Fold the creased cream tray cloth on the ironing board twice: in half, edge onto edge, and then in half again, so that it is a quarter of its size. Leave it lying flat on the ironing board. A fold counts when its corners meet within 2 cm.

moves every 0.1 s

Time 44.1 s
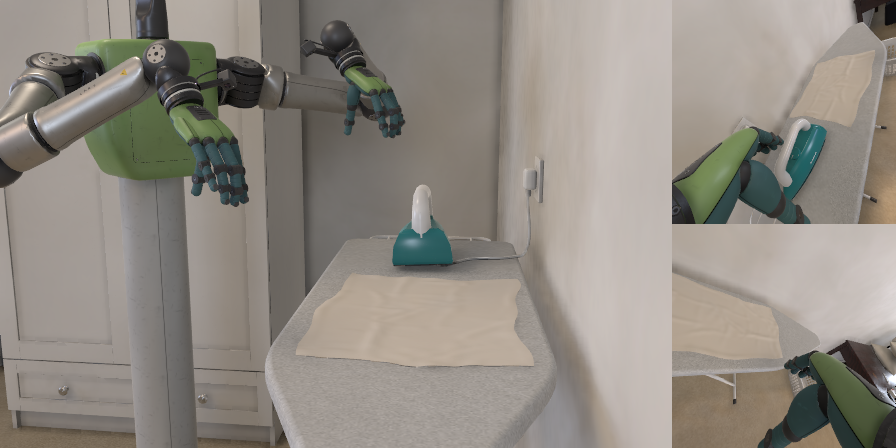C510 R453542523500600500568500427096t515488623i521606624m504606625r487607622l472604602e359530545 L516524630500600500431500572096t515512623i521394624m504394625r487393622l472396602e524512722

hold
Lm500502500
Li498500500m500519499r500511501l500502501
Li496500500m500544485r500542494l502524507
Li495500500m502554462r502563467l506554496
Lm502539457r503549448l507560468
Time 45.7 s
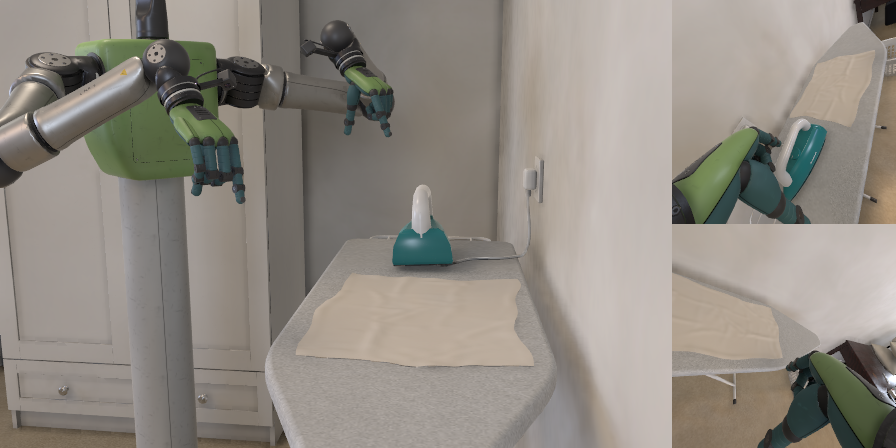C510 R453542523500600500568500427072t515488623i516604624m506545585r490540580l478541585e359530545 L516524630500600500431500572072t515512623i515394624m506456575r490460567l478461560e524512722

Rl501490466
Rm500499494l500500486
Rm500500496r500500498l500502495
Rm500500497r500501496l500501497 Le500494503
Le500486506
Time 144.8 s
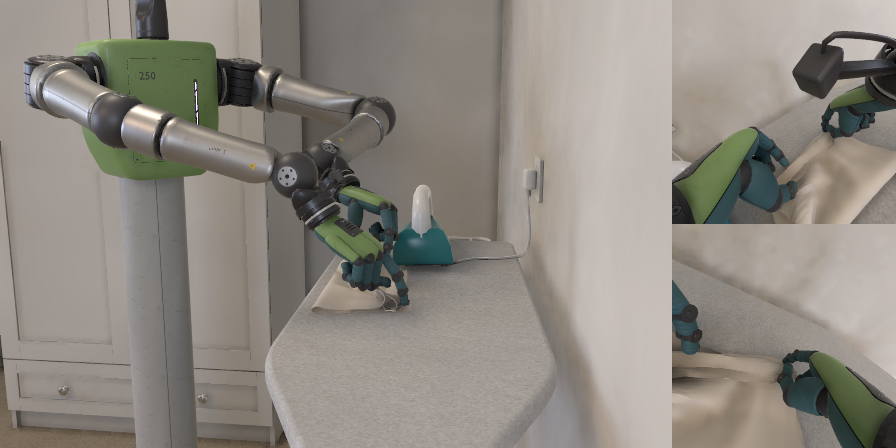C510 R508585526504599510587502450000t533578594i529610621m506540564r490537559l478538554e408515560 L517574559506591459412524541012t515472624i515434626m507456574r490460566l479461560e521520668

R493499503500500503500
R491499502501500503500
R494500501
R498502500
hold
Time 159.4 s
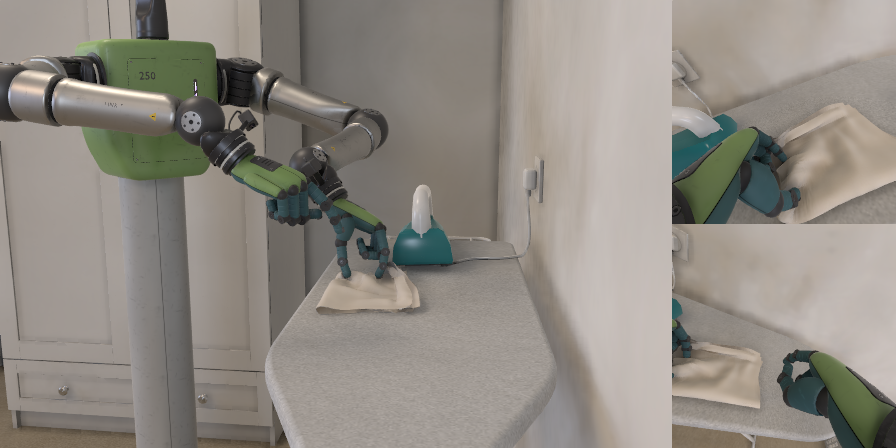C510 R483557518521597513590486458000t533578594i529610621m506540564r490537559l478538554e370503541 L512582564499594466400502509026t515482625i515425626m506457574r490460566l478461560e516526662

L500502499
L500502499t500502500i500497500
L500502499t500503500
L499502499
L500503500
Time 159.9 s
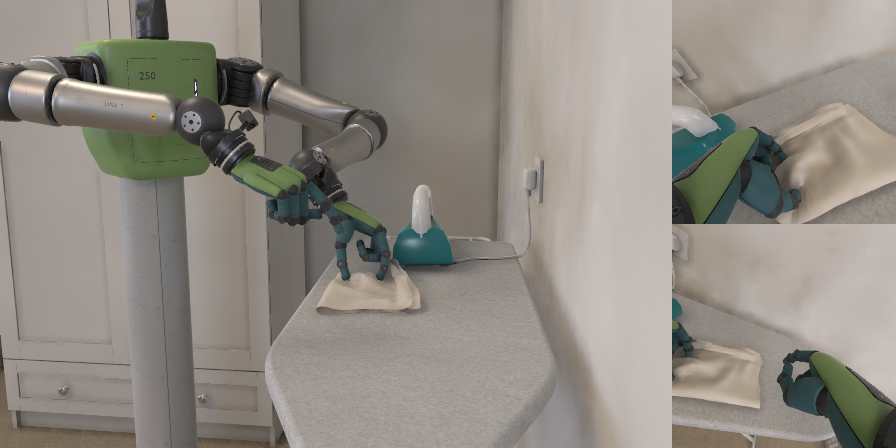C510 R483557518521597513590486458000t533578594i529610621m506540564r490537559l478538554e370503541 L512583563499594466400502509029t515483625i515423626m506456575r490460566l478461560e516527662

L500503500t500503500i500498500
L500503500t499504500i500497500
L500503500500501500500i500498500
L500502500t499508500i500495500
Lt499506500i500497500
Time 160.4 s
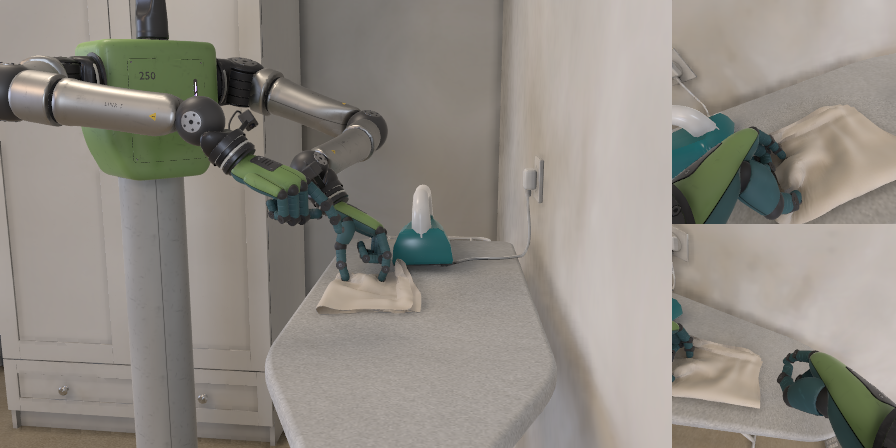C510 R483557518521597513590486458000t533578594i529610621m506540564r490537559l478538554e370503541 L512584563498594466400502510033t516486624i515420626m506456575r490460566l478461560e516527662

L500503500t499511500i500492500
Lt499508500i500496500
L499503501500501500500t499514499i500491499
Lt498510499i500494499
Lt498514498i500490499
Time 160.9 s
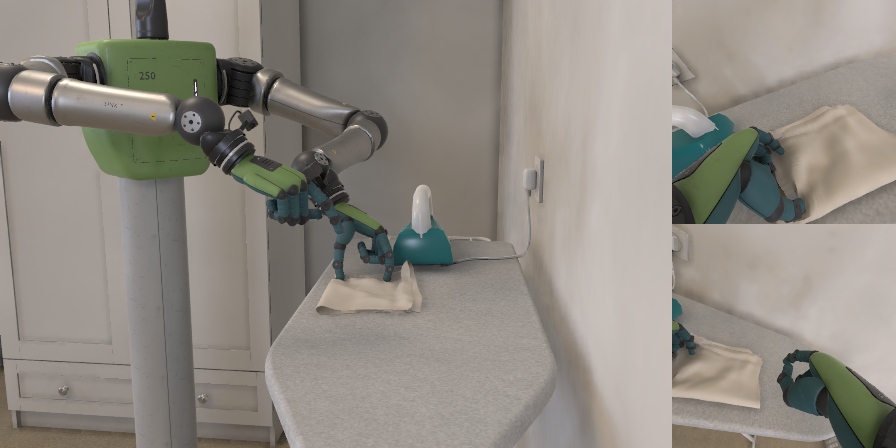C510 R483557518521597513590486458000t533578594i529610621m506540564r490537559l478538554e370503541 L512584563498594466401502510048t516497624i515411625m506456575r490460566l478461560e516527663

L500502501
L500502501t498511499i499490500
L501503501t498507499i499492499
Lt499507499i500492499
Li500492498
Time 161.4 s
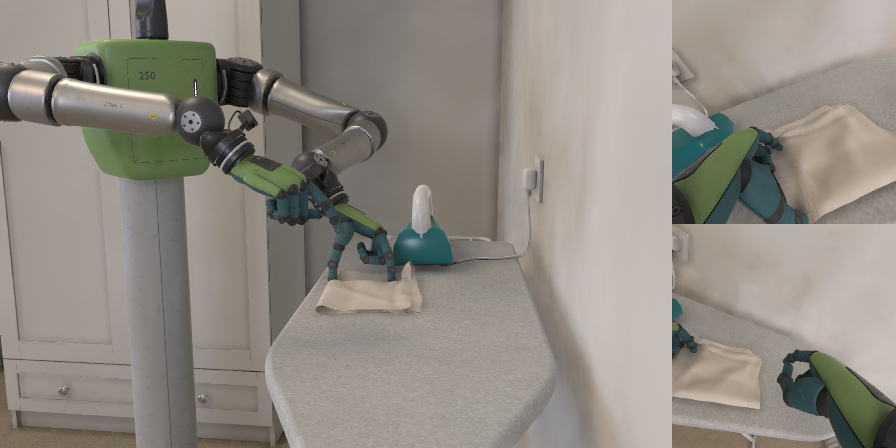C510 R483557518521597513590486458000t533578594i529610621m506540564r490537559l478538554e370503541 L512584564498594466401502511064t514508623i515403625m506456575r490460566l478461560e516527663

L501502501500500501500t500502500
L501502500t501495501i499498499
L501502500t501493502i499500500
Li499501500
Lt500496501i499502501
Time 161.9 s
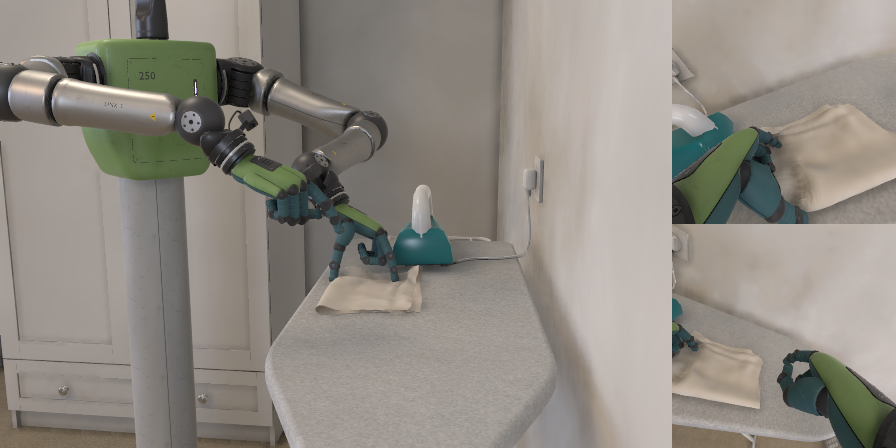C510 R483557518521597513590486458000t533578594i529610621m506540564r490537559l478538554e370503541 L512585564498594465401502511064t515506624i515397624m506456575r490460566l478461560e516527663

Li499503501
L500499500500500500500i499504501
L500495500t500496501i500506502m500500499l500500499
L500489500t500492501i500510502m500500497r500500498l500500498
L500481500t501489501i501513502r500500497l501500497
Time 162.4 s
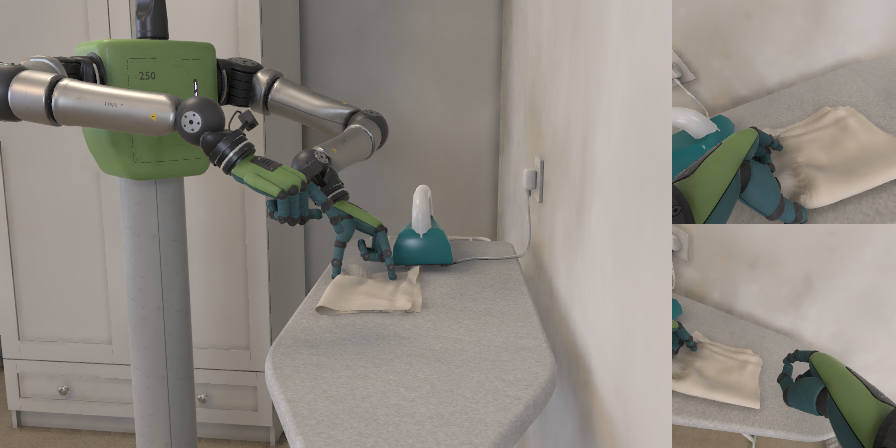C510 R483557518521597513590486458000t533578594i529610621m506540564r490537559l478538554e370503541 L512582564498594465401502511056t515501625i515404626m506456573r491460565l478461559e516527663

L500474501t500493501i500507501m500500497
L495471502t500508499i500493498m500500502r500500502l500500501
L488471504t500511499i500489498r500500502e504485499
L483472506
L480472507501501500500t500504499i500496499r499500501l500500501
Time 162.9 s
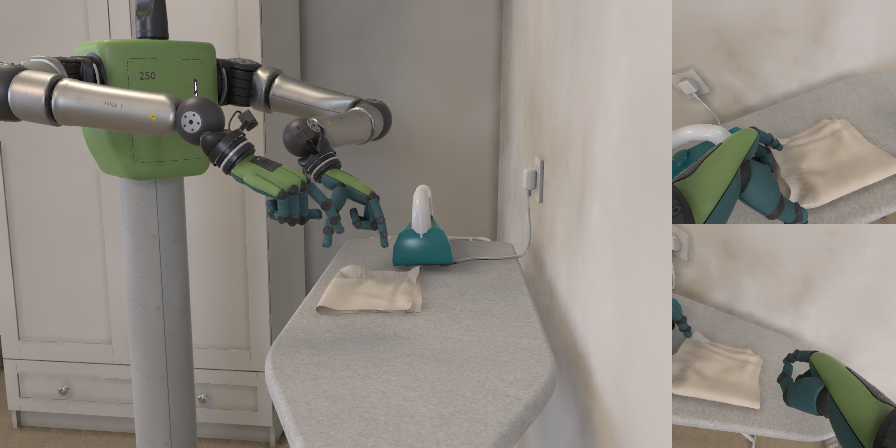C510 R483557518521597513590486458000t533578594i529610621m506540564r490537559l478538554e370503541 L507567565498594465401502511061t515505625i515401625m506456574r491460565l478461559e518520663

L479473507
L478473508t500502500i500498500
L479474507i500499500
L481477506e499489493
L485483505e500490495
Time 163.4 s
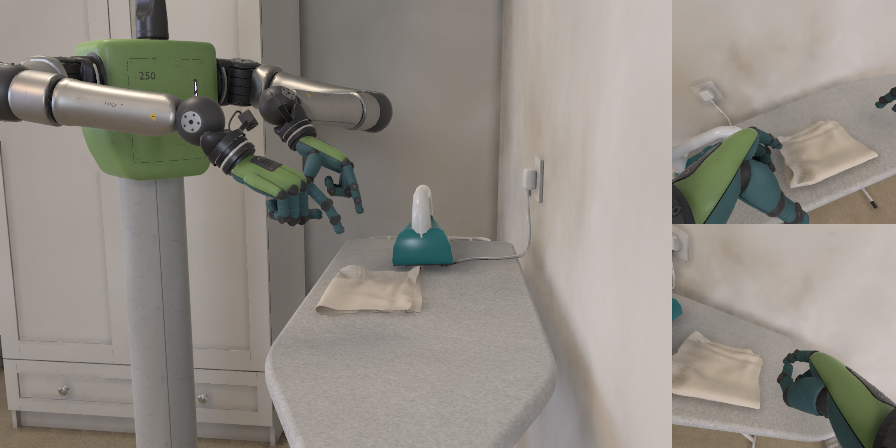C510 R483557518521597513590486458000t533578594i529610621m506540564r490537559l478538554e370503541 L496553569498594466401502511065t515507624i515400625m506456574r490460566l478461560e518515660

L490488504
hold
L499498500
hold
hold
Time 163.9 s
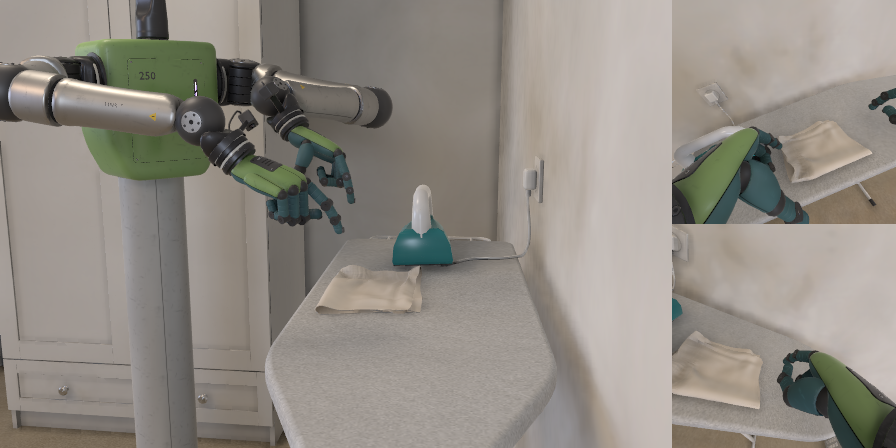C510 R483557518521597513590486458000t533578594i529610621m506540564r490537559l478538554e370503541 L493550570497594466401501511064t515507624i515399625m506456574r490460566l478461560e518514659

R507503501500501501500 L504505499t500498500i500502500
R514507503500501502500 L508511497500499500500t500498501i500504501
R519510504500501502500 L512515496t500493502i500509502m500500498r500500498l501500499
R521512504499502502500 L512516496499499500500t500497500i500505500m500500501r501500500l501500500
R522513504499502503500 L513517496i500502499m500500501
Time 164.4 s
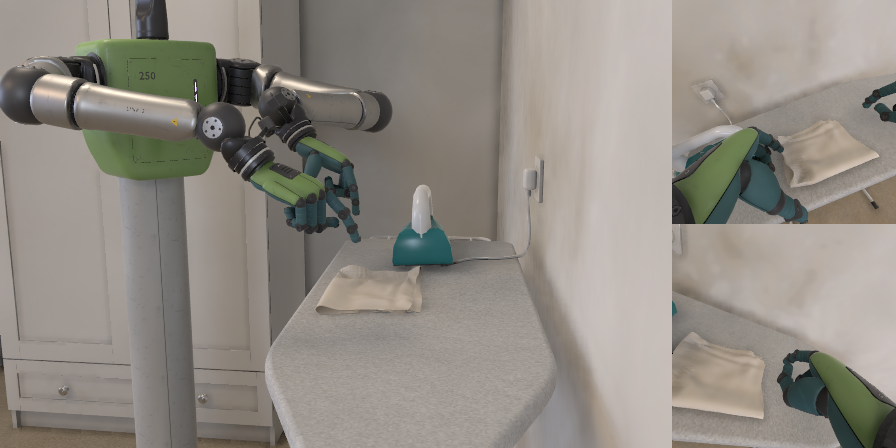C510 R491561519518598512589489456000t533578594i529610621m506540564r490537559l478538554e378504543 L497556569498594466401501510055t515502626i515407627m506456573r490460565l479461559e518516661

R523513505 L513517496t500498499i500500499r500500501
R521513504500502502500 L513517496t500497499i500503499
R520513504499502502500 L513517496499499500500t500496500i500505500e501504503
R519514505499502502500 L513517496t500497500i500505500
R519515504499502502500 L513516496t500494500i500506500
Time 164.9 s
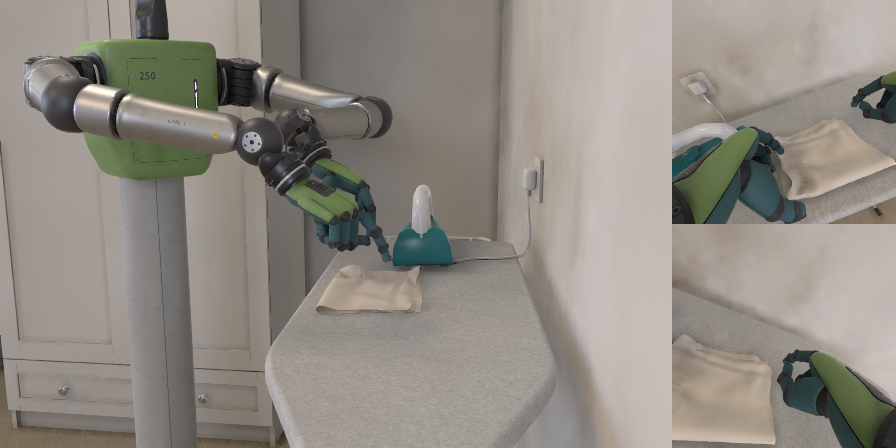C510 R501568521515598511589492454000t533578594i529610621m506540564r490537559l478538554e393508549 L504564567498594465400501509050t515498625i515411625m506456574r490460566l479461559e518520663

R517515504 L513515496t500491500i500505500
R516514504500501501500 L512514496500499500500t500497500i500505500m500500499r500500499
R514514503500501501500 L511512495i500502500m499500500r500499500
R513513504499501501500 L511512496t500497500i500505500m499500500r500500501
R511513504499501501500 L510512497499500500500t500491500i500505500m500500501r500500501
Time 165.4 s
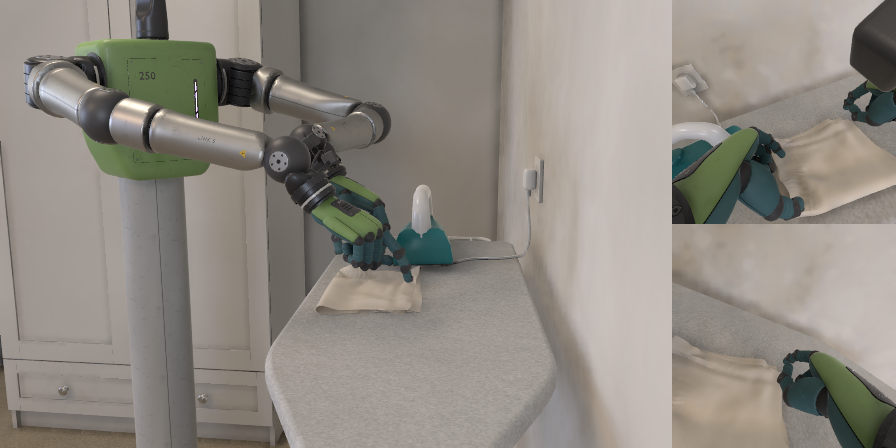C510 R510577524512599510588494452000t533578594i529610621m506540564r490537559l478538554e405514557 L511573564498594465400501508040t515492625i515419625m506456574r490460566l479461560e518523663

R510512502 L508511498t500490500i500505500m501500500
R507512501500500501500 L505511498t500492500i500505500
R503512501 L502512499t500497500i500505500
R501510500 L500511500t500497500e499502499
R501509500 L500510500t500497499i500503499r500500499
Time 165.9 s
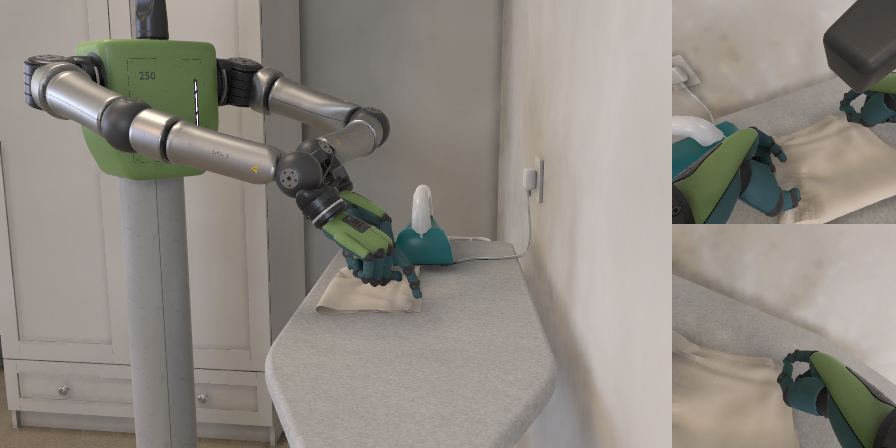C510 R513583524511599510587495452000t533578594i529610621m506540564r490537559l478538554e411518563 L514579563498593464400501508025t515482625i515427625m507456574r490460567l479461560e517525664

R501508500 L501509500t500491499i500508499m500500498r500500497l500500498
R500506500 L500508500t500499499i500501500m499500500r500500499l500501500
R500504500 L500507500t500502500i500497501m500500501r500500501l500500501
R500504500 L500506500l500500501
L500504500
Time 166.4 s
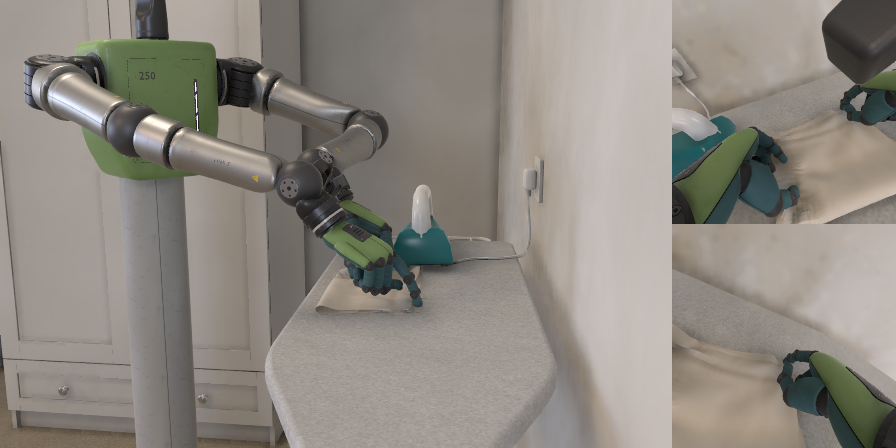C510 R513586524511599510587495452000t533578594i529610621m506540564r490537559l478538554e412520565 L514583563498593464400501508022t515479624i515427625m506456574r490460566l479461560e516527663

hold
hold
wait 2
R500501500
R500502500
R500503500
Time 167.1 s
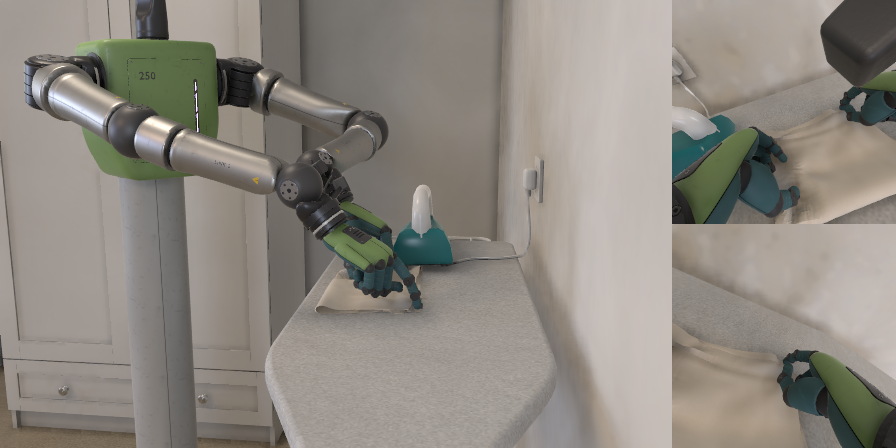C510 R513587524511599510587495452000t533578594i529610621m506540564r490537559l478538554e412520565 L514583563498593464400501508023t515480624i515427626m507456574r490460566l479461560e516527663

R500502500 L500501500
hold
R500501500
R500502500
hold
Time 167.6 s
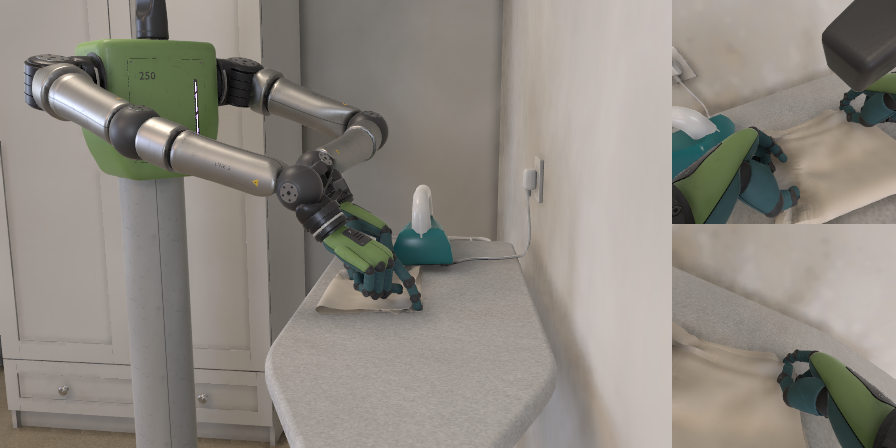C510 R513588524511599510587495452000t533578594i529610621m506540564r490537559l478538554e413521566 L514584563498593464400501508023t515480624i515427626m507456574r490460566l479461560e516527663

Ri500499501
R500502500
R500500500
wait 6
R499501500 L499500500
R498501500 L498500500
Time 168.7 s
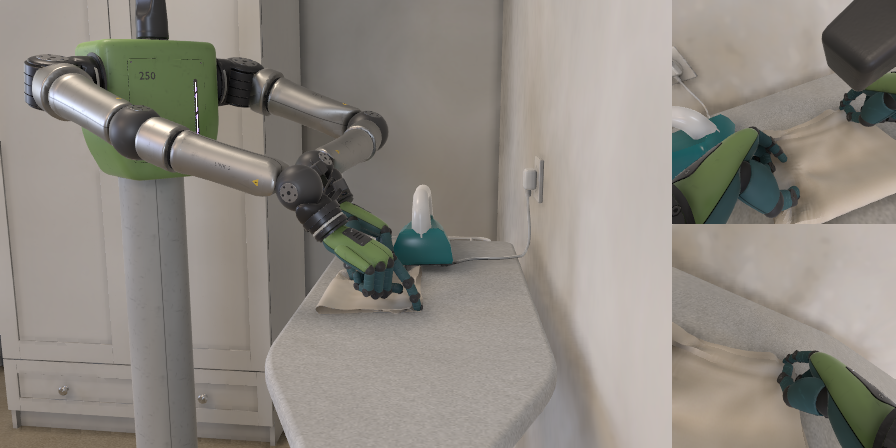C510 R513588524511599510587495452000t533578594i529610621m506540564r490537559l478538554e413521566 L514584563498593464400501508023t515480624i515427626m507456574r490460566l479461560e516527663

R497500500i501499500 L497500500
R496500499 L496500501
R495500499i500498500 L494500501
R494500499 L494500501
R494500499 L494500501
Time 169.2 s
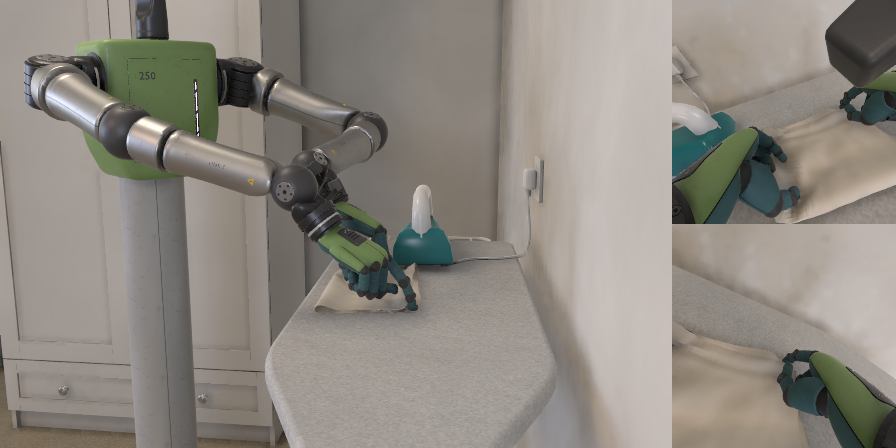C510 R511588524511599510587495452000t533578594i530610621m506540564r490537559l478538554e409520562 L511584564498593464400501508023t515480624i515427626m507456574r490460566l479461560e516528663

R495500500i499499501 L494500501
R495500499 L494500500
R496500499 L495500500
R497500499 L496500501
R498500499
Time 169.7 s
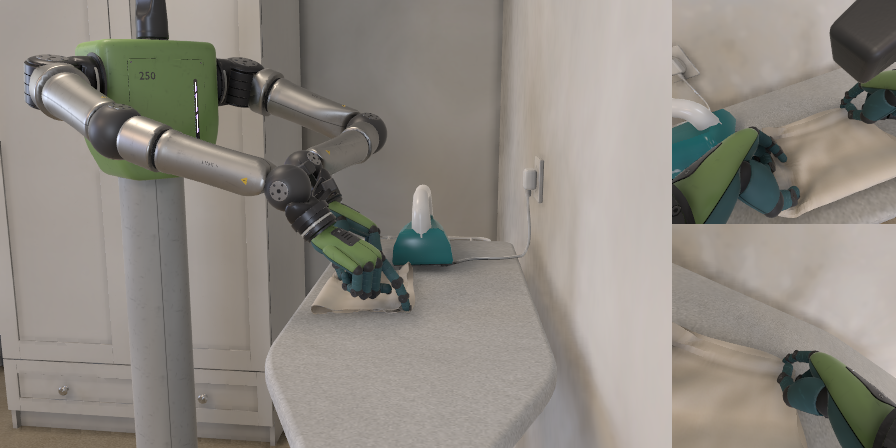C510 R509588524511599510587495452000t533578594i529610621m506540564r490537559l478538554e406520560 L509584564498593464400502508023t515480624i515427626m507456574r490460566l479461560e515529663

Ri499499500 L499500500
hold
Ri499499500
hold
R500499500 L500499500
R501494500 L500494500
R502487500 L500487500
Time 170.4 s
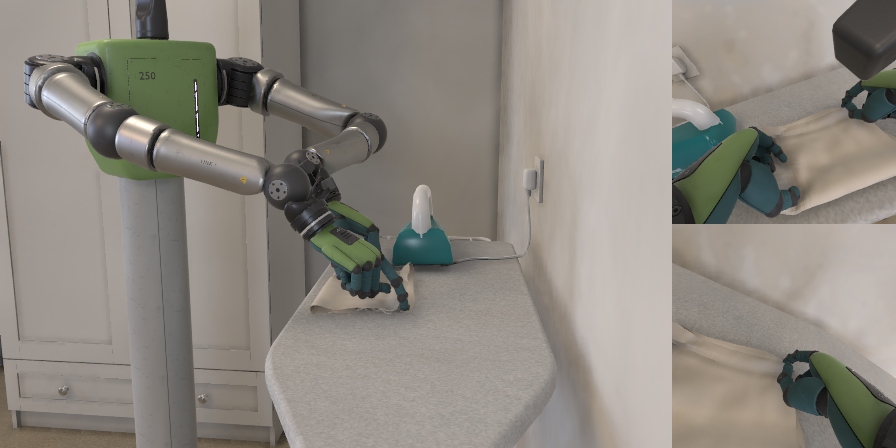C510 R509587523511599510587495452000t533578594i528609621m506540564r490537559l478538554e405519559 L508583564498593464400501508023t515480624i515427626m507456574r490460566l479461560e516528663

R501480500i500501500 L500480500
R499475499 L499476500t500503500i500497500e504487499
R492473497500500499500 L496474502t500504500i500496500e505486499
R485473494500499497500 L493474504t500502500i500498500e504488499
R480474492501498496500 L489474505t500506500i500494500
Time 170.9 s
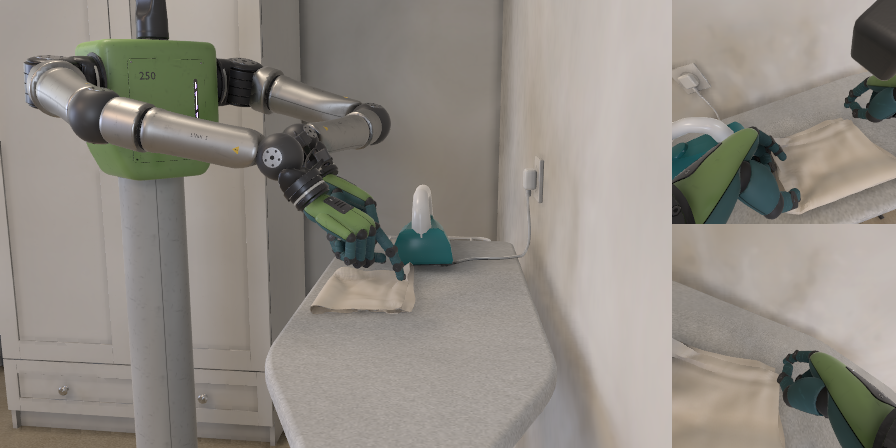C510 R507575523512599510587494452000t533578594i528610621m506540564r490537559l478538554e398512553 L507571565498593464400501508028t515482624i515423626m507456575r490460566l479461560e518522663

R477474491501497496500 L487473506t500503500i500498500
R472475491501497496500e463487481 L484471507t500507500i500493500
R469476493501497496500 L481470507t500502500i500498500
R467480495501498497500 L479471507t500507500i500494500
R469485498501498498500 L480475507t500502500i500498500e499488493
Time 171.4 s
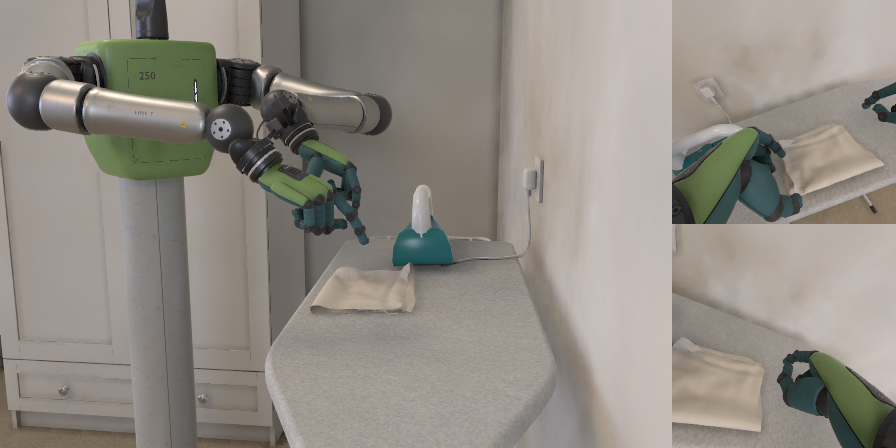C510 R491560518520597512589487456000t533578594i528610621m506540564r490537559l478538554e378506543 L497554569498593464400501508038t515489624i515417626m507456575r490460566l479461560e518517661

R476491500501498498500 L484482506t500507500i500493500
R484495500 L489489504t500511500i500489500
R492498500 L494496502t500513500i500488500
hold
hold
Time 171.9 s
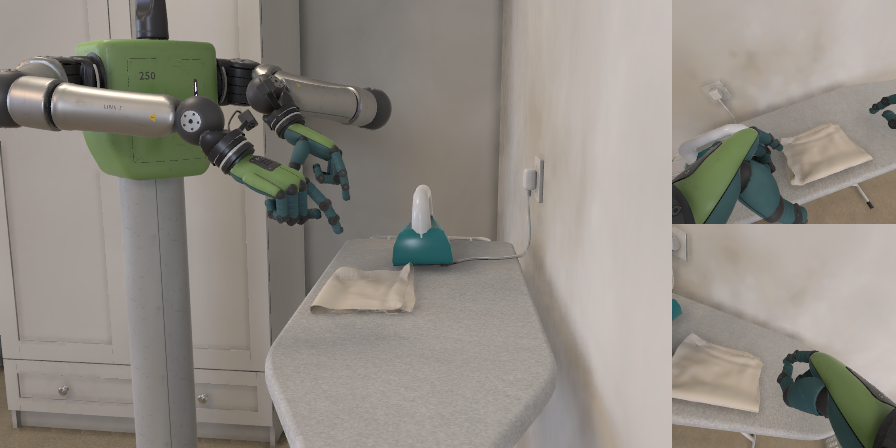C510 R483557518521597513589486458000t533578594i528610621m506540564r490537559l478538554e369505541 L492549571498593464400501508058t515503624i515403626m507456575r490460566l479461560e518514658

hold
R506504501
R513508503500501501500
R522514505500502502500
R528518505499502503500
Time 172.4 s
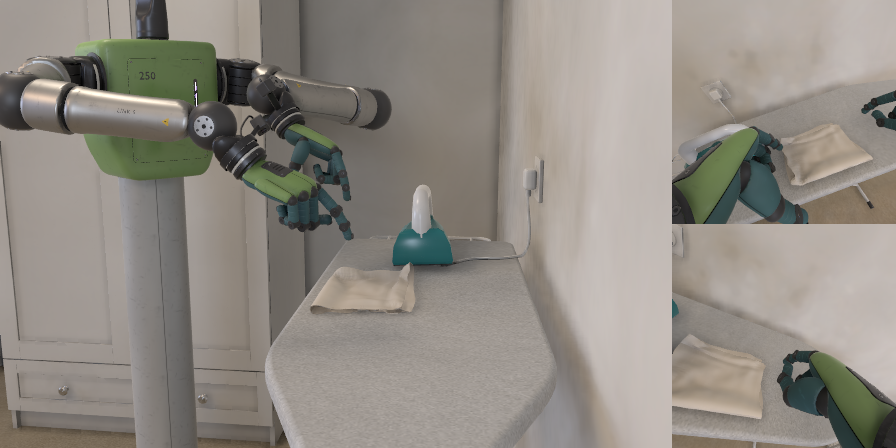C510 R488561519520597513589488456000t533578594i528610621m506540564r490537559l478538554e375507542 L492549571498593464400501508061t515505624i515402626m507456575r490460566l479461560e518514658

R531521506499502504500
R532522507499503504500e541506516
R531525507499503503500e540508519
R529526507499502503500
R524526506499502502500
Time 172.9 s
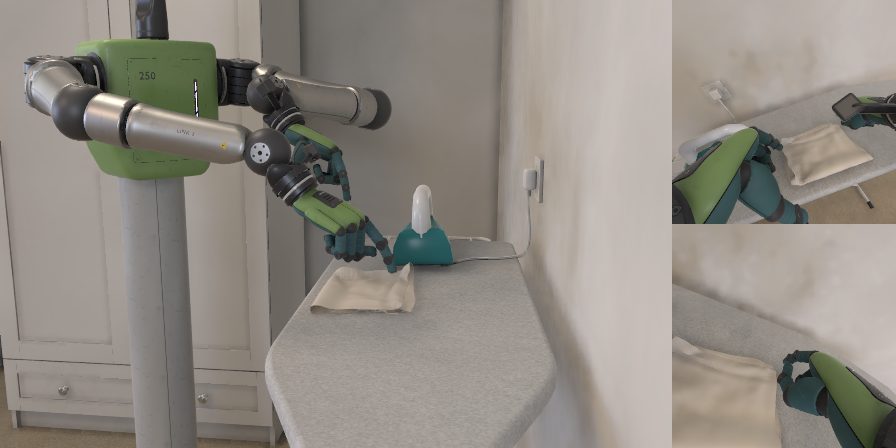C510 R505574523513598511588493453000t533578594i528610621m506540564r490537559l478538554e397512552 L492549571498593464400501508061t515505624i515402626m507456575r490460566l479461560e518514658

R519524505499501502500
R511521503499501501500
R506520502
R502516499
R501512500500500500500
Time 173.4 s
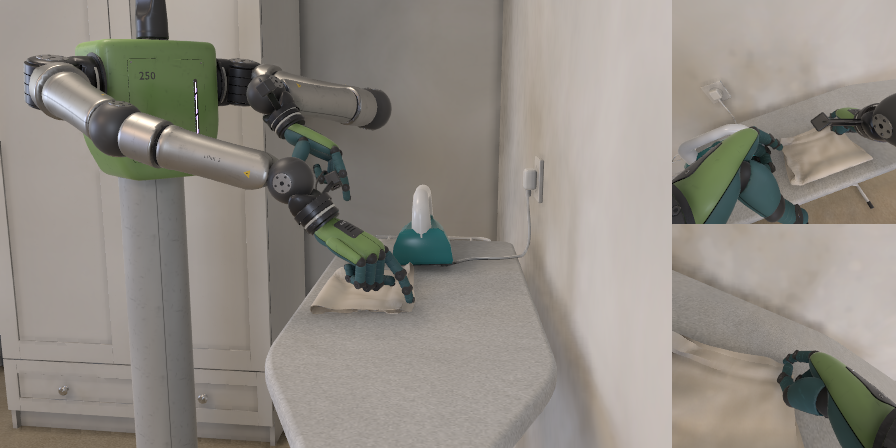C510 R511585524512599510587495452000t533578594i528610621m506540564r490537559l478538554e407519560 L492549571498593464400501508061t515505624i515402626m507456575r490460566l479461560e518514658

R500506500
hold
hold
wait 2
R500501500
hold
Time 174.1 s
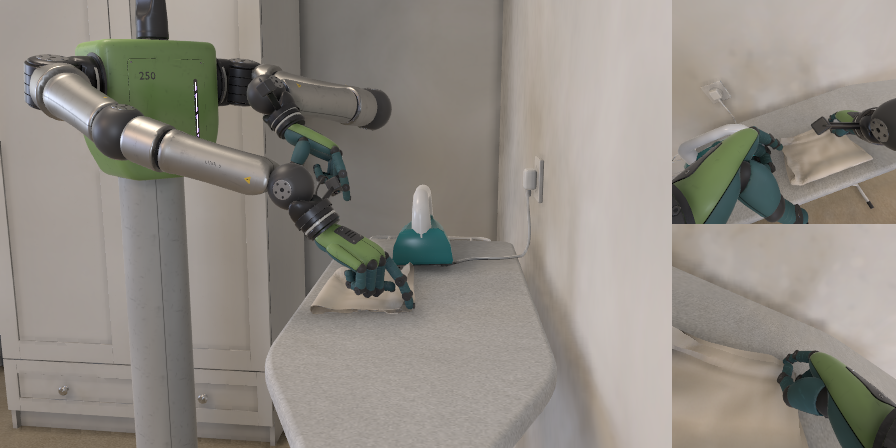C510 R511587524512599510587495451000t533578594i528610621m506540564r490537559l478538554e407520561 L492549571498593464400501508061t515505624i515402626m507456575r490460566l479461560e518514658

R500502500
hold
R500501500
R500501500i501500500
R500502500
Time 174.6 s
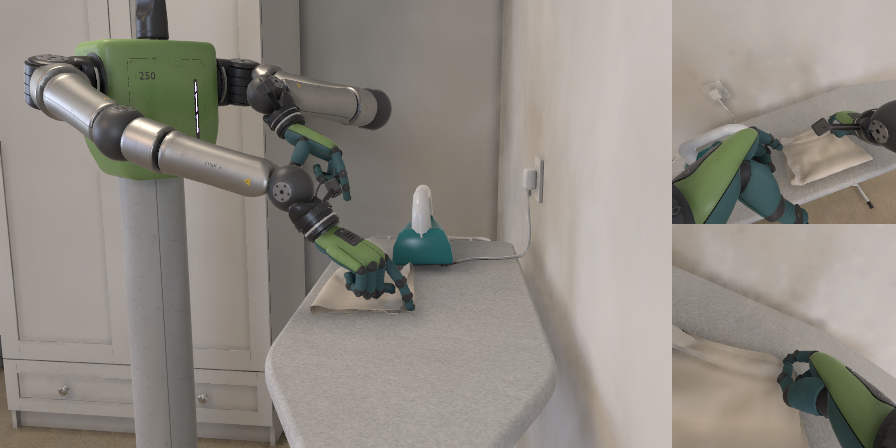C510 R511588524512599510587494452000t533578594i529610621m506540564r490537559l478538554e407521561 L492549571498593464400501508061t515505624i515402626m507456575r490460566l479461560e518514658

R500502500
hold
R500500500
hold
Ri500499500
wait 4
R499500499
R499500498i499499501
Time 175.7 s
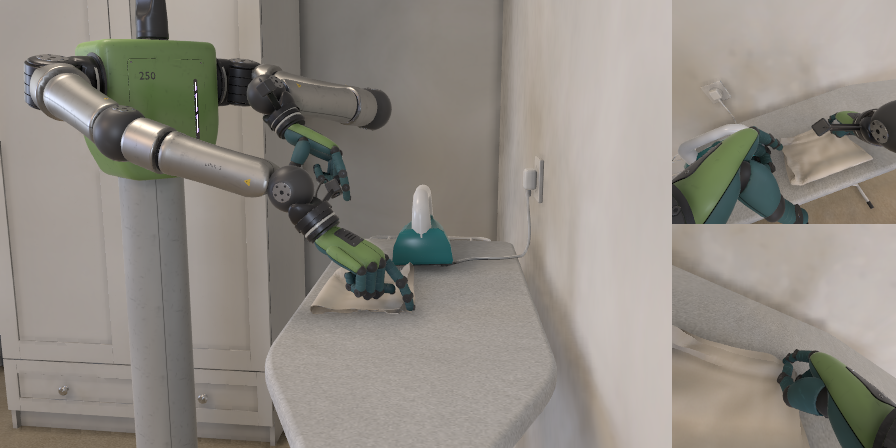C510 R510588524512599510587494452000t533578594i529610621m506540564r490537559l478538554e407521561 L492549571498593464400501508061t515505624i515402626m507456575r490460566l479461560e518514658

R498500497
R498501496
R497501495
R498500496
R497500495
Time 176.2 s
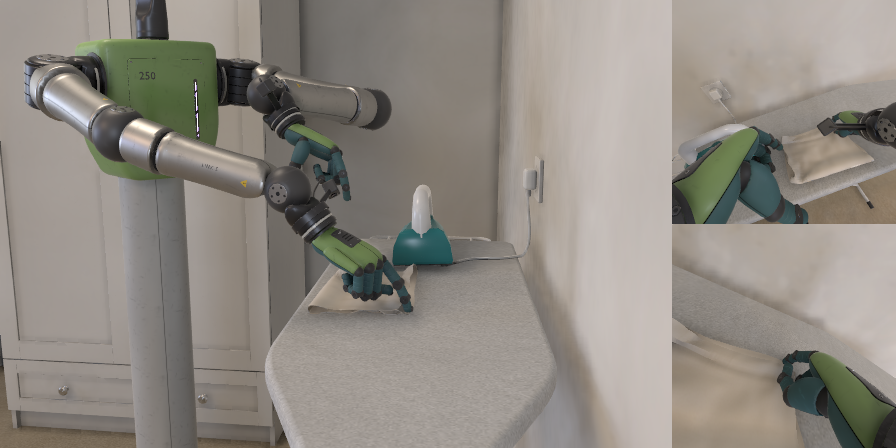C510 R509588522512599510587494452000t533578594i529610622m506540564r490537559l478538554e407521561 L492549571498593464400501508061t515505624i515402626m507456575r490460566l479461560e518514658

R498501496
R498501497
hold
hold
R500500499
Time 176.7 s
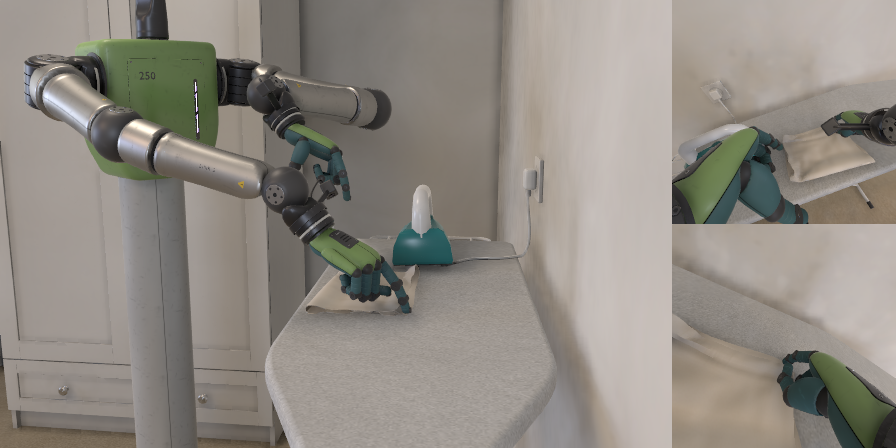C510 R509588521512599510587494452000t533578594i529610622m506540564r490537559l478538554e407521561 L492549571498593464400501508061t515505624i515402626m507456575r490460566l479461560e518514658

hold
hold
hold
R501493500i499499500
R501484500
R499476499
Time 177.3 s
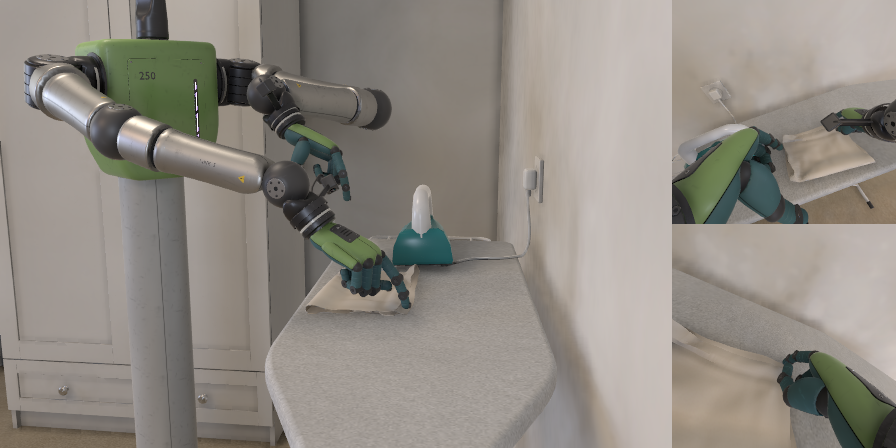C510 R509584521512599510587494451000t533578594i528609622m506540564r490537559l478538554e406519560 L492549571498593464400501508061t515505624i515402626m507456575r490460566l479461560e518514658

R495471498500499499500i501501500
R486468494501498498500
R476469491501498497500
R469470490501497496500e457484474
R464472491501496496500
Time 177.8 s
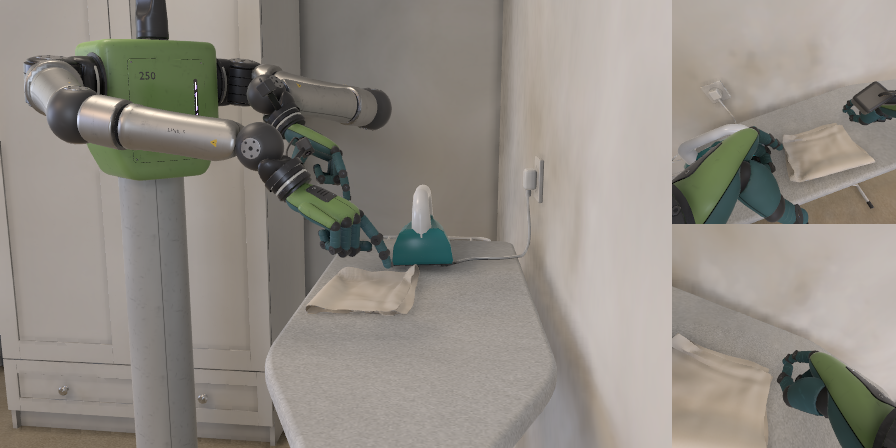C510 R500568517516598511588491454000t533578594i529610622m506540564r490537559l478538554e390511548 L492549571498593464400501508061t515505624i515402626m507456575r490460566l479461560e518514658

R463476493501497496500
R465481496502498497500
R473488499502498498500
R482493500
R491497501
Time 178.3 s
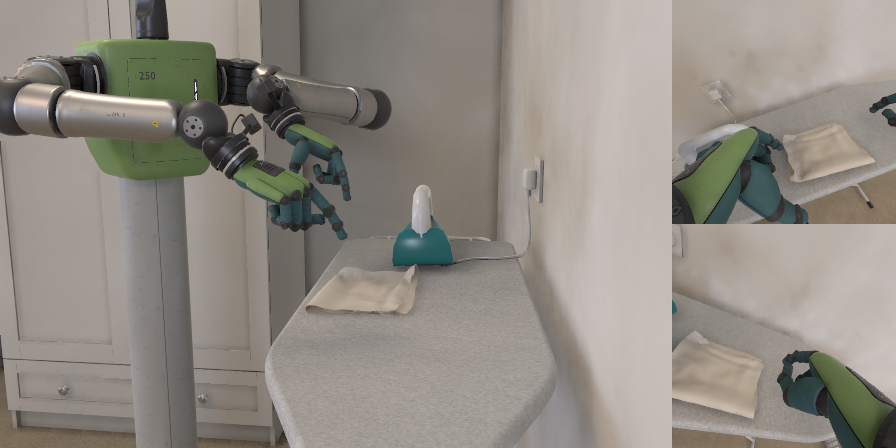C510 R484559516520597513590487458000t533578594i529610622m506540564r490537559l478538554e371508541 L492549571498593464400501508061t515505624i515402626m507456575r490460566l479461560e518514658

R498499500500500500500
R500501500
R500501500
Lt500499500i500501500
R501501500 L502500498501502499500t500495501i500504501m500500499r500500499
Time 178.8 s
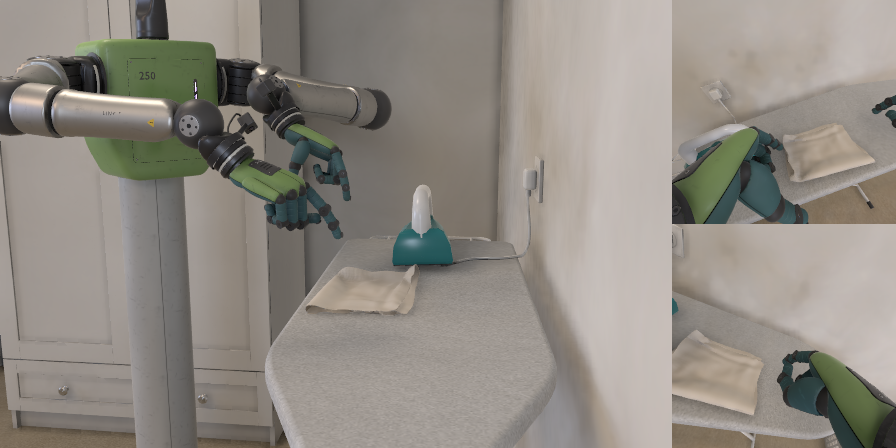C510 R483559516520597513590487458000t533578594i529610622m506540564r490537559l478538554e370508541 L492549571498593464400501508061t515505624i515402626m507456575r490460566l479461560e518514658

R502501500 L503500496501505498500t500497500i500501499m499500500r499500500
R504502500 L505501494502509497500t500498500i500501500r499500500
R505503500 L508502492503511496500t500494501i500504501m500500498r500500499l500500499
R505505499500501501500 L510502490504513495500t500496500i500503500m501500500r501500500l501500500
R506505499 L510502488504515494500i500503499
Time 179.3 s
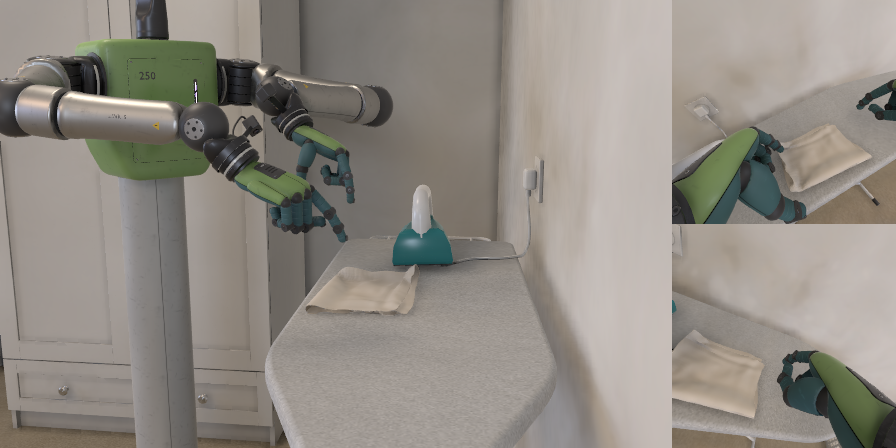C510 R485560516520597513589487457000t533578594i529610622m506540564r490537559l478538554e372509542 L495550567499595469404507525051t515498625i515407627m506456573r490460565l479461559e519512660

R507505500499501501500 L510502488504516494500t500499499m500500501l500500501
R506505500 L510503488504516494500t500497500i500503500
R506505500500501501500 L510503488504516494500t500496500i500505500e503492503
R506505500 L511504488504516494500t500495500i500505500e502491502
R506506500499500501500 L511504488504516494500i500504500
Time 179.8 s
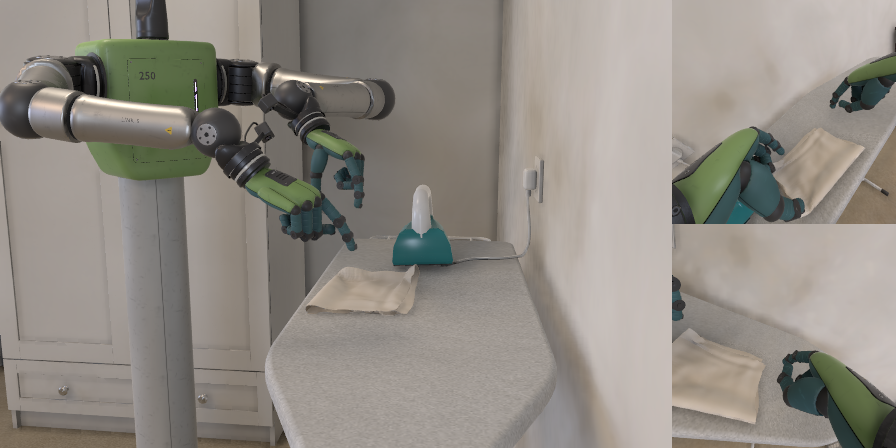C510 R488563516518597513589489456000t533578594i529610622m506540564r490537559l478538554e377510543 L501551561502597478417514554044t515493625i515413625m506456574r491460566l478461560e520509661

R507506500499501501500 L510505488504516494500t500496500i500505500
R507506500500501501500 L511505487504516494500t500496500i500505500
R506506500500501501500 L512506487504516493500i500505500
R506506501 L511506487504516494500t500497500i500505500
R507507500500501501500 L511506486504516494500t500497500i500504500
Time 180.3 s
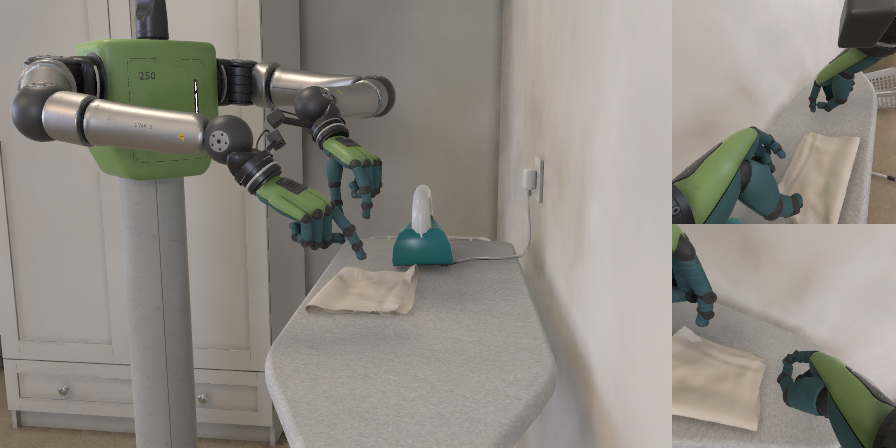C510 R492566516517598512589490455000t533578594i529610622m506540564r490537559l478538554e381511545 L508554554508599485439516578035t515488624i515420626m506456574r491460566l478461560e520507661

R507507500e511499504 L512507486504516494500t500497500
R507507501499500501500 L512508486504516494500t500496500
R506507501499501502500 L513509486504516494500i500504500l500500499
R507508502 L512510485504515494500t500499500i500501500
R507507502 L512511486504514494500t500499500e495497489
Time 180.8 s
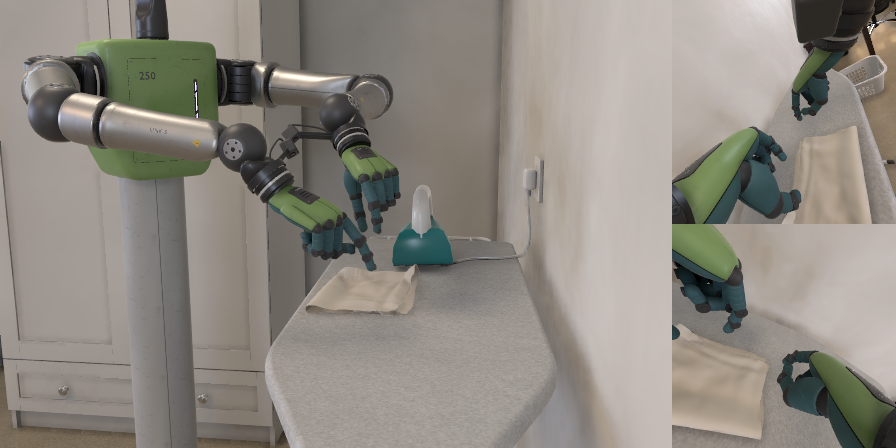C510 R495570516515598511588492454000t533578594i529610622m506540564r490537559l478538554e387512547 L515559546515598490467514593029t515484624i515424626m506456574r491460566l478461559e518507657

R506507502500501501500 L512511486504515494500
R506507501 L513511486504514495500l501500500
R506507501499501501500 L513513486504513495500
R506506502 L511514486503513495500
R506506502 L511514487503513495500
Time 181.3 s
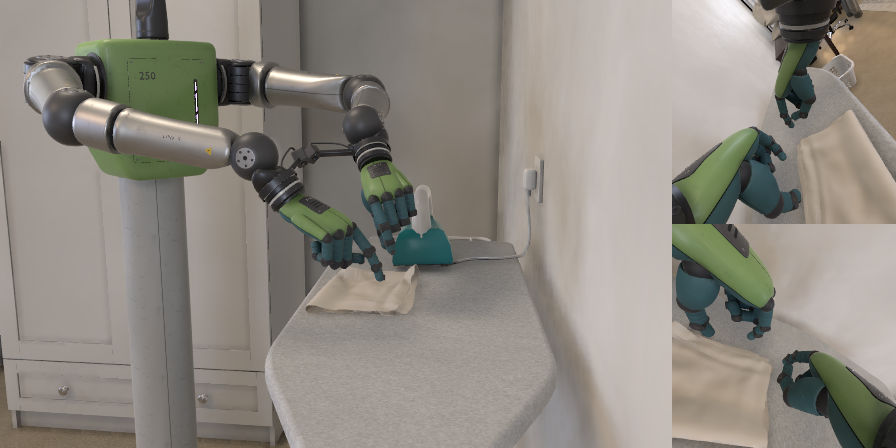C510 R499574517513599510588493452000t533578594i529610622m506540564r490537559l478538554e392513549 L522565539523597493493509599029t515484624i515423626m506456574r491460566l479461559e514508650

R506507502500500501500 L511513488503512495500
R506508502 L511514488503512496500
R505508502500501501500 L511516489503511496500
R505510502 L509518490502510496500
R504513501 L505521493501507497500
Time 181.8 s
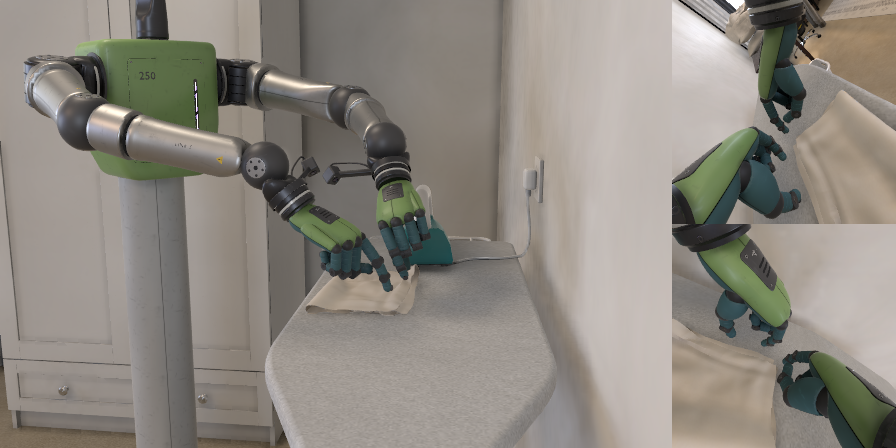C510 R501578518512599510587495452000t533578594i529610622m506540564r490537559l478538554e396516552 L528572533528596494513503599029t515484624i515423626m506456574r491460566l479461559e506514641

R503515501 L503522497
R501514501 L501520500
R500512501 L500515500
R500507500 L500507500
hold
